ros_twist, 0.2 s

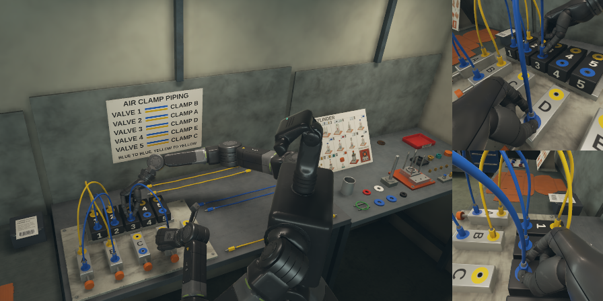R 617 -122 94, -22 50 -84, 91 41 1, 0, tips 15 37 124, 17 59 126, 7 46 63, -11 44 56, -22 42 51. L 433 -51 69, 14 -51 -85, -98 -16 -7, 1, tips 16 -36 123, 17 -58 126, 7 -45 62, -10 -43 55, -22 -42 50. Base. Camera 23 938 1110, 18 -84 -52, -97 -24 5

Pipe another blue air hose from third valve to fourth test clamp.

right_twist: {linear: {x: -0.005, y: -0.002, z: -0.032}, angular: {x: 0.00, y: 0.00, z: 0.00}}
right_gripper: {position: 0.000}
right_thumb: {thumb_x: 0.000, thumb_y: 0.000, thumb_z: 0.000}
right_index: {index_x: 0.000, index_y: 0.000, index_z: 0.000}
right_middle: {middle_x: 0.000, middle_y: 0.000, middle_z: 0.000}
right_ring: {ring_x: 0.000, ring_y: 0.000, ring_z: 0.000}
right_little: {little_x: 0.000, little_y: 0.000, little_z: 0.000}
left_twist: {linear: {x: 0.000, y: 0.004, z: -0.010}, angular: {x: 0.00, y: 0.00, z: 0.00}}
left_gripper: {position: 0.000}
left_thumb: {thumb_x: 0.014, thumb_y: 0.004, thumb_z: 0.003}
left_index: {index_x: 0.005, index_y: 0.003, index_z: -0.004}
left_middle: {middle_x: 0.000, middle_y: 0.000, middle_z: 0.000}
left_ring: {ring_x: 0.000, ring_y: 0.000, ring_z: 0.000}
left_little: {little_x: 0.000, little_y: 0.000, little_z: 0.000}
cmd_vel: {linear: {x: 0.000, y: 0.000}, angular: {z: 0.00}}
